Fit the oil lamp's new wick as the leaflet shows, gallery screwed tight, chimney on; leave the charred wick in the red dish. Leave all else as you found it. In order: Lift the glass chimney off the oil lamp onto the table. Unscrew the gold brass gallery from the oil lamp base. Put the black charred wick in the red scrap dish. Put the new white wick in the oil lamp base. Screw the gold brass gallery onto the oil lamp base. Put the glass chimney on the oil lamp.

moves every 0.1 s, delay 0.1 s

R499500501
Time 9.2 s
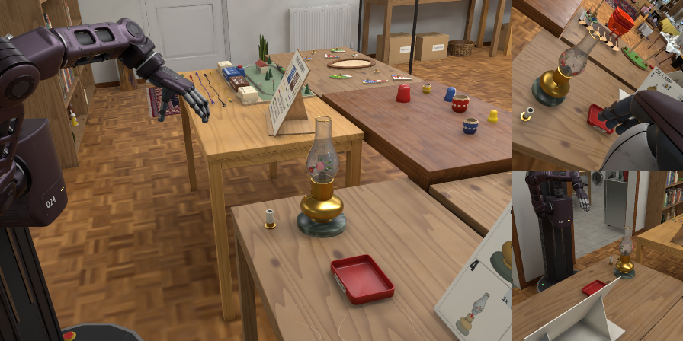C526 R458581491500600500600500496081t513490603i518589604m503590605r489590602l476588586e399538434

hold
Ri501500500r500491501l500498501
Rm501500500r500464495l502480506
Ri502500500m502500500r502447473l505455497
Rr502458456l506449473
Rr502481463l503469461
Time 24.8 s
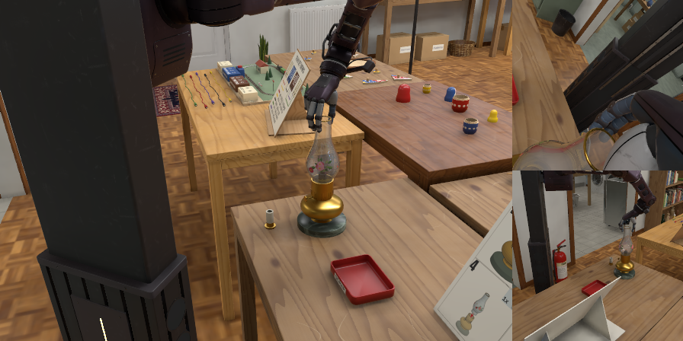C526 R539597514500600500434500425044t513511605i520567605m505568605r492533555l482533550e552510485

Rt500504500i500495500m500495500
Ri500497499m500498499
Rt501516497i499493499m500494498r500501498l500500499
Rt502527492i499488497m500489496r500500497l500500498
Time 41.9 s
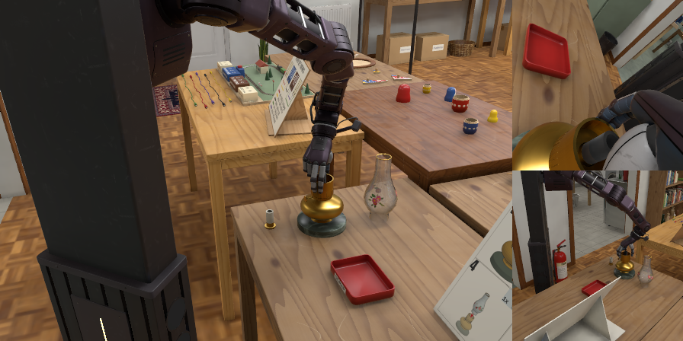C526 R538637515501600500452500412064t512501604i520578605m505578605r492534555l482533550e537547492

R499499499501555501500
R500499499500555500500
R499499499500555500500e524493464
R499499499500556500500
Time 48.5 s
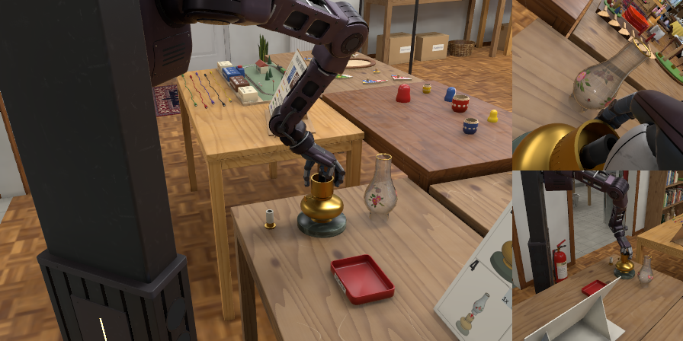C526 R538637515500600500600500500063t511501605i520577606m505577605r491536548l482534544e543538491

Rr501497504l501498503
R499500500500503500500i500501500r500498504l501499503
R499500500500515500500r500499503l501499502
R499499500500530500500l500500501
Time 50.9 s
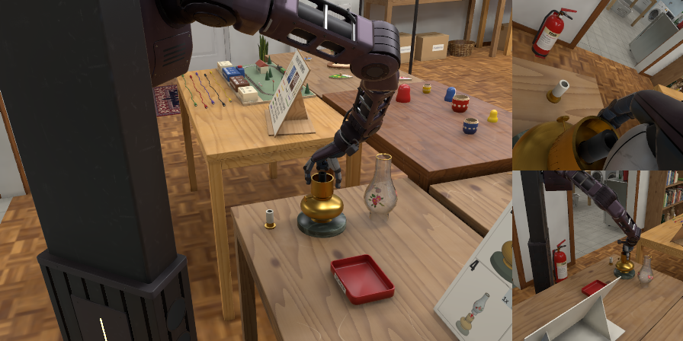C526 R539637514500600499415501553064t512501605i520578606m505578605r492533555l482532550e554544464

R498499499501555500500
R497499499501550500500
R497499499500532500500
R498499499
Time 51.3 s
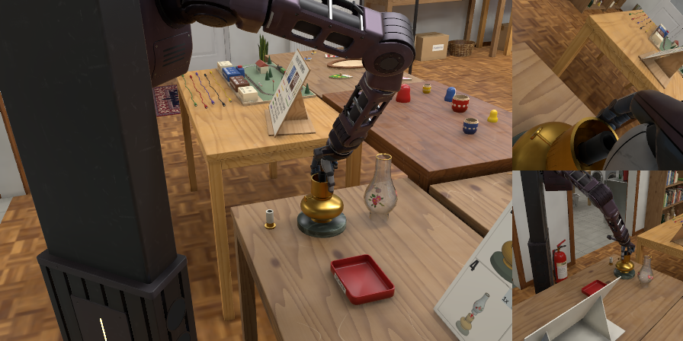C526 R539637514500600500471500596064t512501605i520578606m505578605r492533555l482532550e558539456

hold
hold
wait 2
R498499500
hold
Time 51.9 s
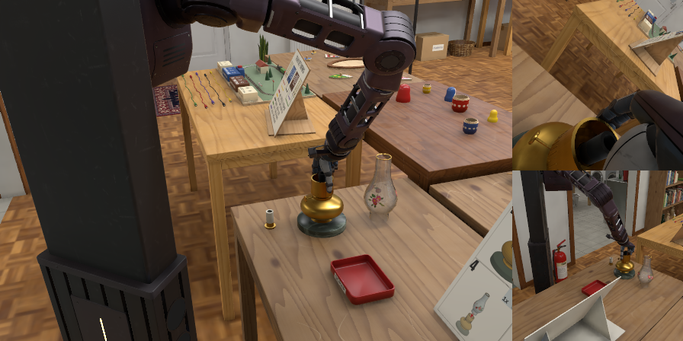C526 R539637514500600500475500597064t512501605i520578606m505578605r492533555l482532550e558539456

hold
Rt501501500i500501500m500499500
Rt501505500i500497500m500495500
hold
Rt500505500m500495500
Rt500505500i500497500m500495500
Ri500497500m500495500
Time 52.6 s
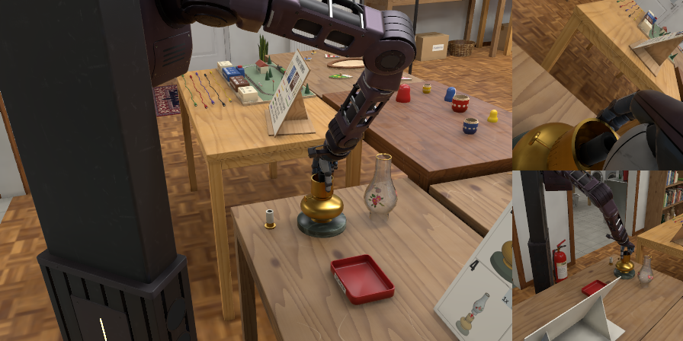C526 R539637514500600500475500597054t513506605i520574606m505572606r492533555l482532550e558539456

Rt500499500i500497500m501500500
Rt500501500i500501500m500499500
Rt500507500i500499500m500497499l501500499
R498500500t500513500i500497500m500494499r500500498l501500498
Rt500515499i499494500m500492499
R498499501501486500500r500500497l501500498
R498499501501464500500t501514499m500492499l501500498
R499499501500448499500i500495500r500500498
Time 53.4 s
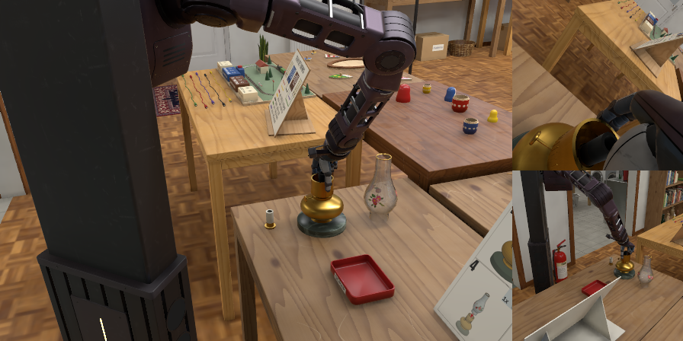C526 R539637514500600500474500596052t512508605i520573606m505572605r492533554l482532548e558539456

R499500501500442499500r500500498l500500498
R498499501500441500500r500500498l500500498
R498499500500441500500
R498500500499440500500r500500498l500501498
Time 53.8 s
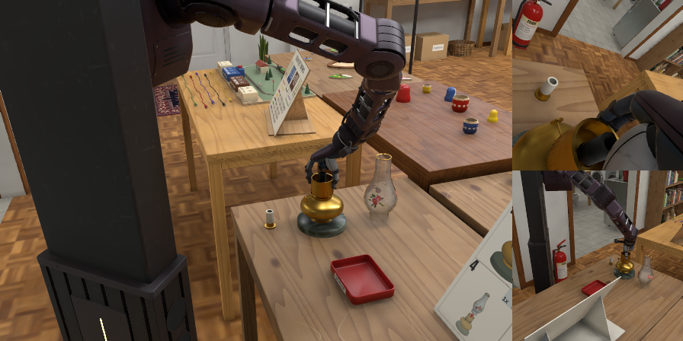C526 R539637514500600501413500549052t513507605i520572606m505571605r492533551l482533546e555543462

R498500500499441500500
R498500499499441499500
R498500499500441499500t500514499r500501499l500501499
R499500499500441499500
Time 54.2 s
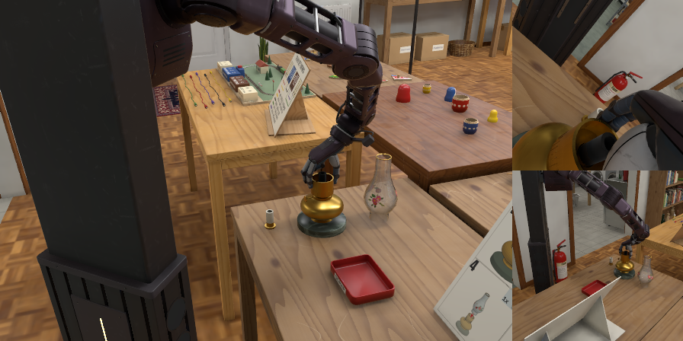C526 R538637514500600500405500470052t513507605i520572606m505571605r492533549l482533544e546547479

R499500499500440500500
R499500499500440499500
R499500499500442499500r500501499l500501500e489489521
R499500499500441499500
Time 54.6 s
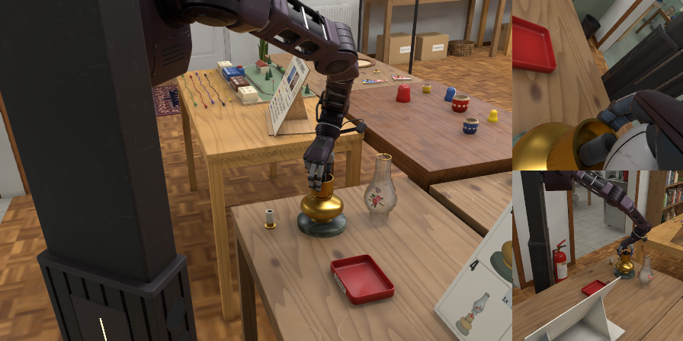C526 R538637514499600501456500410052t513507605i520572606m505571605r492534548l482534543e539547490

R499500499499441499500
R499500500500441499500
R500500500500441500500r499501499
R500500499500442500500
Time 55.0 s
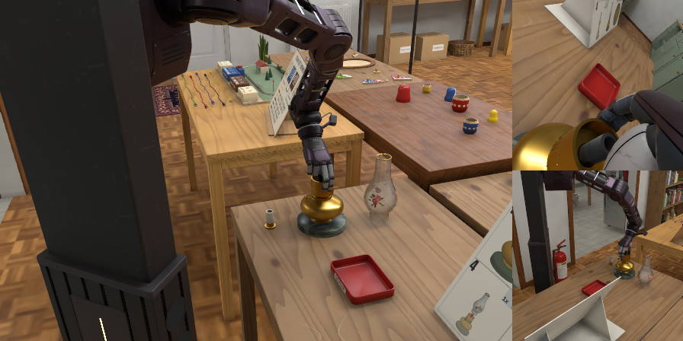C526 R538637514500600500535500406052t512508605i520572606m505571605r492535547l482535543e537541496

R500500499500442500500e506491499
R500500500500442500500e513497488
R500500500500442500500e518502479
R499500500501456500500e515502481
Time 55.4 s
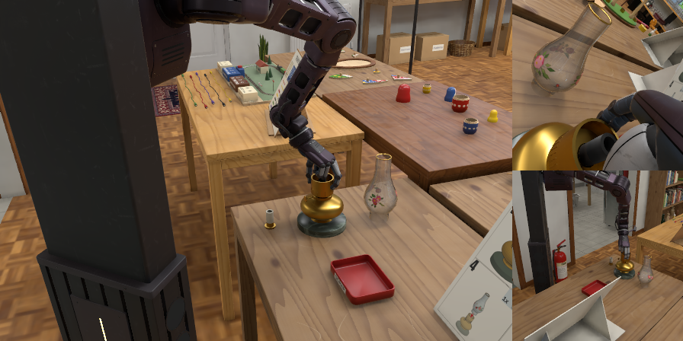C526 R538637514500600499592500461052t513507605i520572606m505571605r491536547l482535543e539537496

R499500500501477500500
hold
hold
Rt499513499
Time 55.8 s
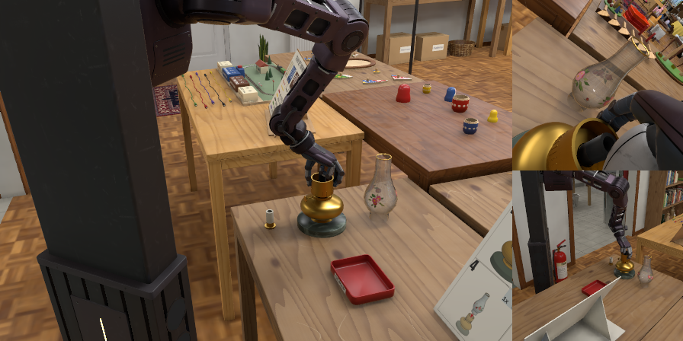C526 R538637514500600500600500500052t513507605i520572606m505571605r491536547l482535543e543537491

Rt500506500i500498500m500497500
Rt501500500i500501500m500501500
Rt501497500i500502500m500502500
Rt500496500i500504500m500504500
Rt500496500i500504500
Ri500501500m500504500r500500501l500500501
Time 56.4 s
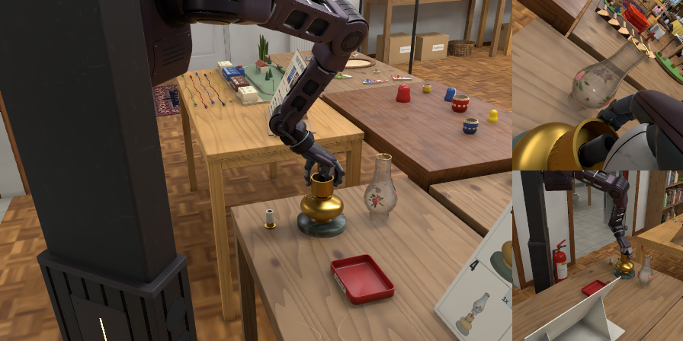C526 R538637514500600500600500500058t513504605i520576606m505574605r491536547l482535543e543537491

Rt500498500i500500499r500500503l500498502
Ri500500499r501497504l501497503
Ri500501500m501501500r500499505l500499503
Rl501500503
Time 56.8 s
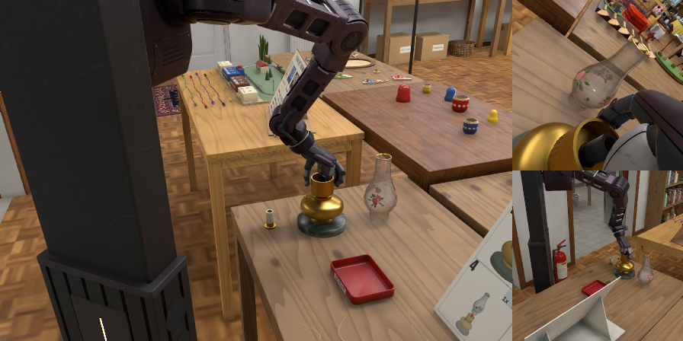C526 R538637514500600500600500500063t513502605i520577605m505577605r492534550l482533546e543537491

R499500500500509499500r500500503l501499502
R499500500500522499500r500499502l501499502
R499500500500536500500r500500502
R499499501500547500500l500500501
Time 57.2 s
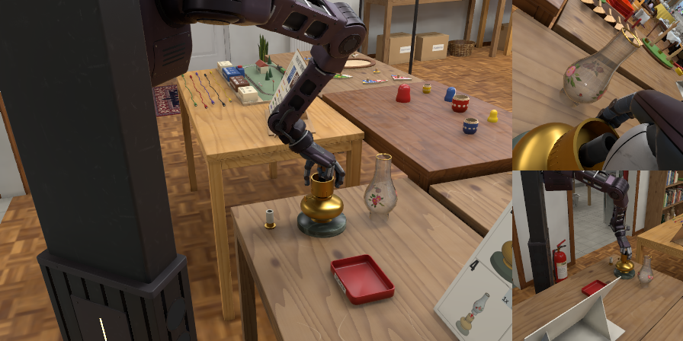C526 R539637514500600500598500481064t513501605i520577605m506578605r492533554l482532548e542538492

R499499500500554500500r500500501e492510504
R499499500500555500500l500500501e491506507
R498499500500555500500e491504508
R498499500500555500500l500501501
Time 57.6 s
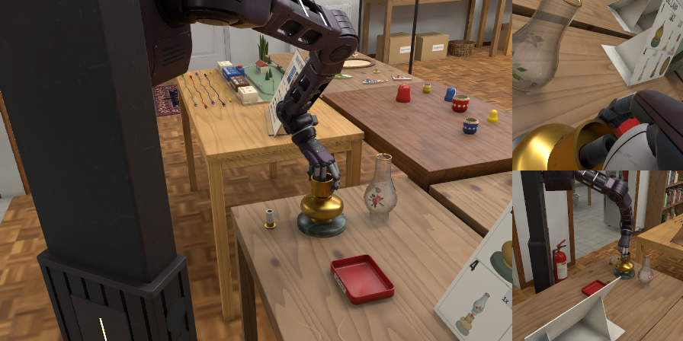C526 R539637514500600500561500420064t513501605i520577605m506578605r492534555l482532550e539542493

R498499500500556500500e495506502
R499500499500556501500
R499499501500555500500
R500499499500554500500
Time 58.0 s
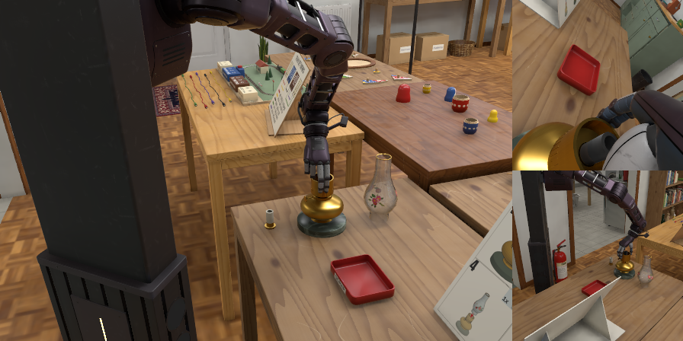C526 R538637514500600500487500401064t513501605i520577605m506578605r492534555l482533550e537544494

R499499499500555500500
R500500499500555501500
R499500500500555501500
R500499499500555500500
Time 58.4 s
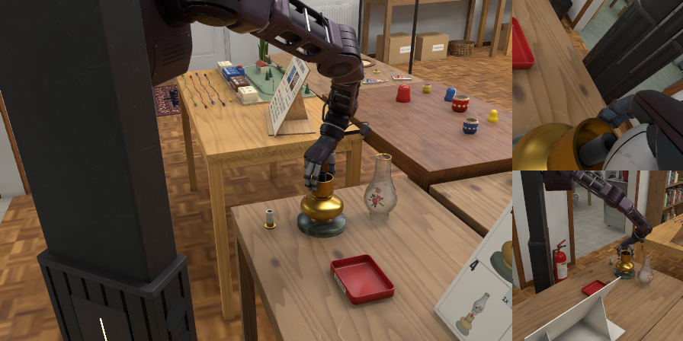C526 R539637514500600500423500437064t513501605i520577605m506578605r492534555l482533550e541548487

R499499499501555500500
R499499499501555500500e525490459
R499499499501555500500
R499499499500556500500
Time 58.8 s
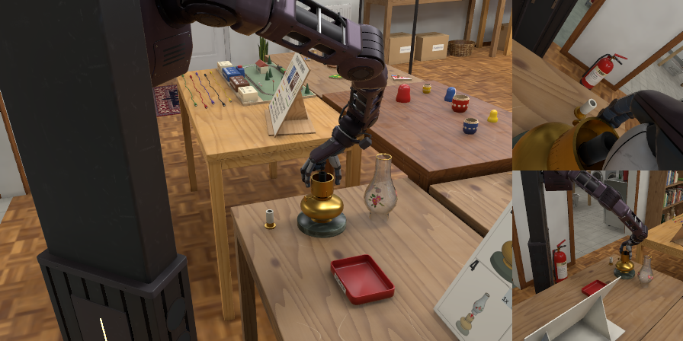C526 R539637514500600500400500507064t513501605i520577605m506578605r492534555l482533550e549546473

R498499499501556500500
R498499499501556500500
R497499499501554500500
R497499500501555500500
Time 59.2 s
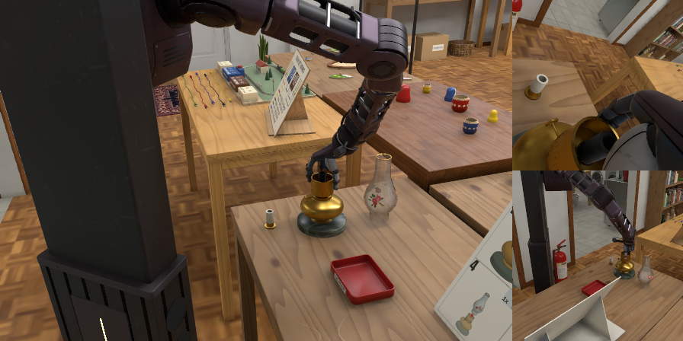C526 R539637514500600499433501575064t513501605i520577605m506578605r492534555l482533550e556542459

R497498499501542500500
R498499499500522500500
hold
hold
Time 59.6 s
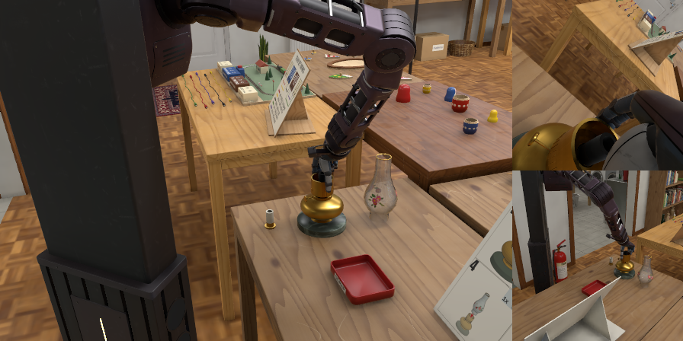C526 R539637514500600500476500597064t513501605i520577605m506578605r492534555l482533550e558538457

hold
Rt499504500i500495500m500495500
hold
Ri500496500m500495500
Rt500503500i500495500m500495500
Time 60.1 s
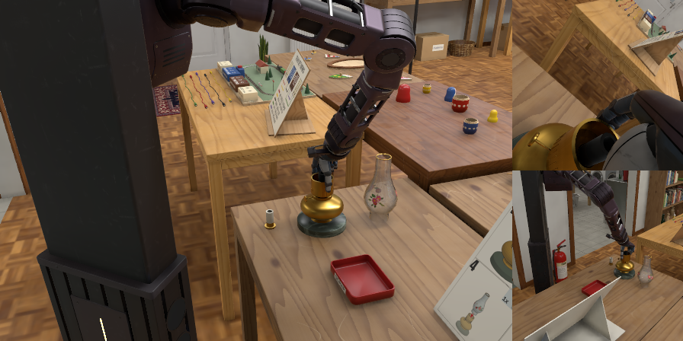C526 R539637514500600500475500597057t512504605i520574605m506574605r492534555l482533550e558538457

R499499500t500503500m500495500
Rt500498500i500501500m500498500
Rt500504500i500498500m500498499l500500499
Rt501510500i500496500m500496499r500500498l500500498
R499499500500495500500t501514500i499493500m500493499l501500498
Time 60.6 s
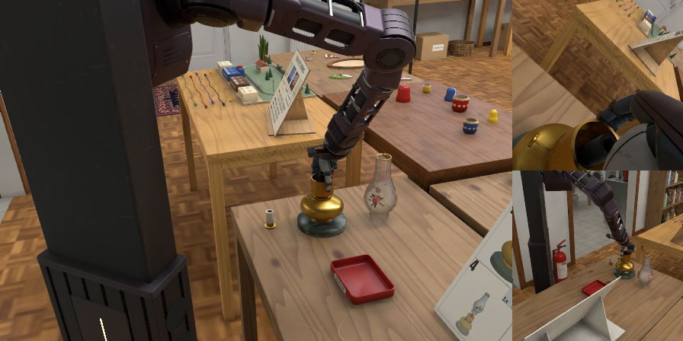C526 R539637514500600500475500597054t512505605i520572605m506571605r492534555l482533550e558538457

R498499500501475500500t501513499r500500497l501500498
R498499500501455499500t500513499i499492500m500492499l501500498
R499499499500443499500i500493500m500494499r500500498
R499499500500441499500r500500498l500500498
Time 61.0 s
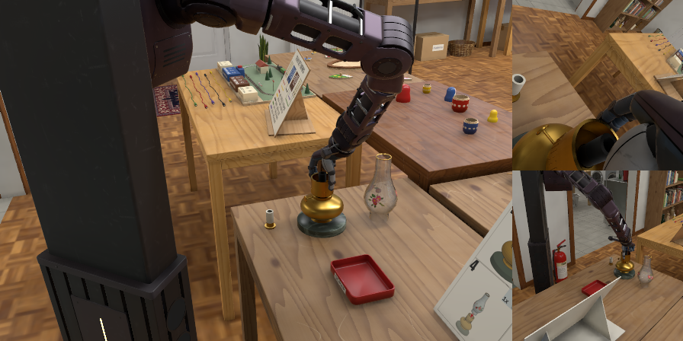C526 R538637514500600501439500579052t513506605i519571606m505570605r492533552l482533547e557541456

R499499500500441500500r500500498
R499499500499442500500
R499500499499442500500m500492498r500500498l500501498
R499500499499441499500
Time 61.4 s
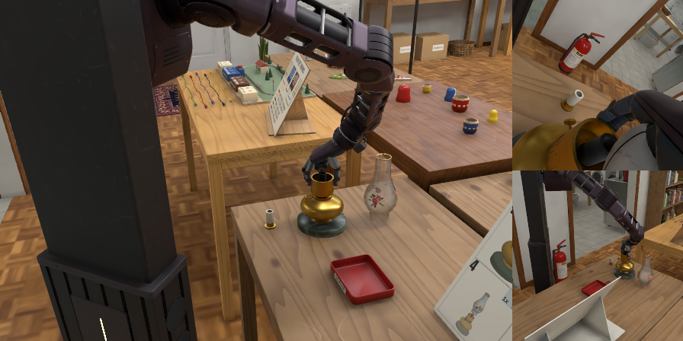C526 R538637514500600501401500511052t513507605i520571606m505571605r492533550l482533546e552546467

R499500499500441499500
R499499500500442499500i500492499m500492499r500501499l500501499e476501541
R499500500500441499500e477495538
R499500500500440499500
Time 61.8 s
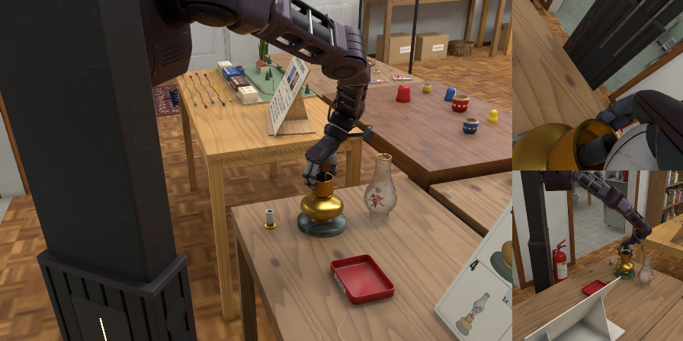C526 R538637514499600501423500436051t512507605i520571605m505571605r492534548l482535544e543548483

R499499500500441499500
R499500500500441499500r500501499l500500499
R499500500500442499500
R499500500500441499500e497484514
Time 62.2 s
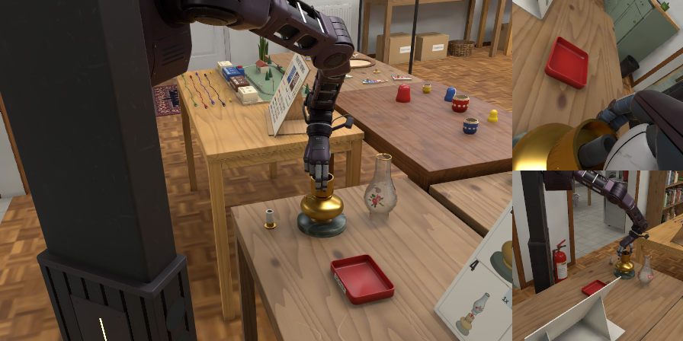C526 R538637514500600500483500401051t512507605i520571605m505570605r492534548l482535543e537545493

R499500500500442500500
R499500500500442500500
R499500500500442500500e504488502
R499500500500442500500e509493493
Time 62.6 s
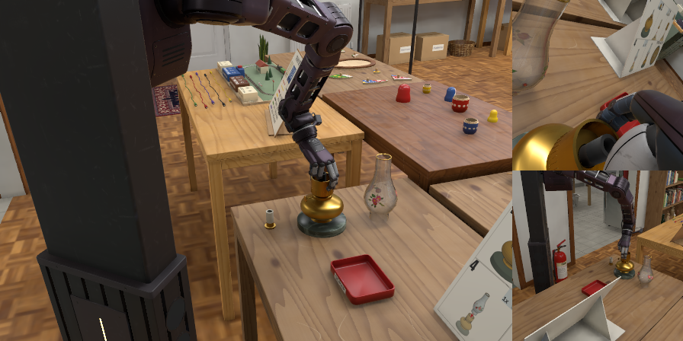C526 R539637514500600500568500427051t512506605i520571605m505570605r492535547l481535543e537539498

R499500500500442500500e515499483
R499500500501446500500e518501478
R498498500501466500500e514502482
R498498500501487500500
